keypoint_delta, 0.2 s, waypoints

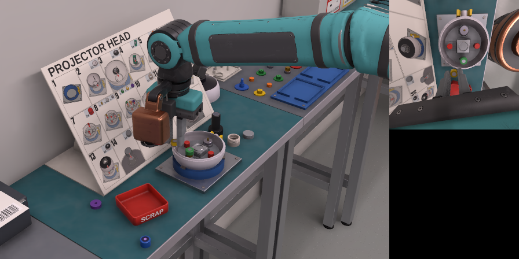R -39 701 1038, 0 100 0, 91 0 -42, 17. Camera 803, 0 55 84, 100 -1 0

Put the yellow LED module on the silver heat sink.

R542496524516500495486500510
